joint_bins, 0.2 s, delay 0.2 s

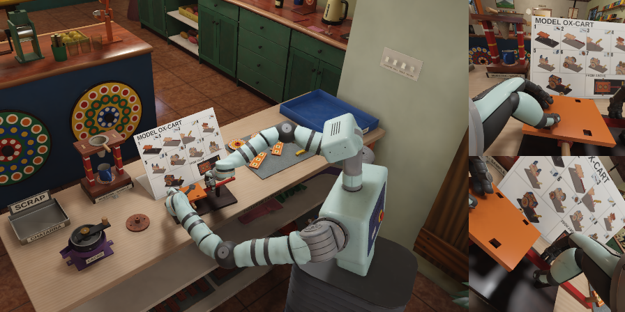R joints 112 23 -109 67 -128 82 -97, 644 -33 880, 2 0 -100, 85 -52 2, 22, tips 13 22 104, 18 57 106, 4 57 106. L joints 67 34 -33 58 97 -54 40, 706 90 906, -5 -75 -66, -100 8 -1, 20, tips 13 -23 105, 18 -55 105, 4 -56 105. Torso joints 192. Base. Camera -68 1143 2088, 36 -71 -60, -88 -48 4

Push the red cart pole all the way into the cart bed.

132 132 128 133 130 130 127 68 128 129 128 128 127 128 128 127 128 128 128 128 128 128 128 128 76 128 128 128 128 128 128 128 128 128 128 128 128 128
